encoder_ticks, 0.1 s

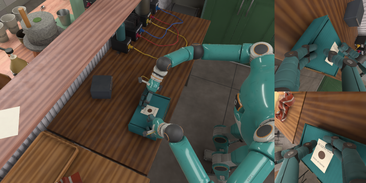R joints 98 31 -45 81 71 -69 143, 621 109 900, 27 61 -74, 26 -79 -55, 16, tips 0 -16 146, 12 15 146, -12 20 147. L joints 62 75 -19 115 -99 65 -8, 566 207 893, 47 -47 -75, 38 -66 65, 14, tips 0 16 145, 12 -15 147, -12 -14 146. Torso joints 362. Base. Camera 500 706 1808, 15 -59 -79, -97 -25 0
3169,2401,1534,2970,2860,1266,3671,16,0,-16,146,12,15,146,-12,20,147,2755,2898,1829,3359,924,2792,1959,14,0,16,145,12,-15,147,-12,-14,146,362,0,0,2048

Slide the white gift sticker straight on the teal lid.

3182,2362,1522,2930,2845,1276,3671,24,0,-17,145,12,15,146,-12,33,151,2754,2897,1829,3356,923,2791,1956,16,0,16,145,12,-16,147,-12,-18,147,362,0,0,2048
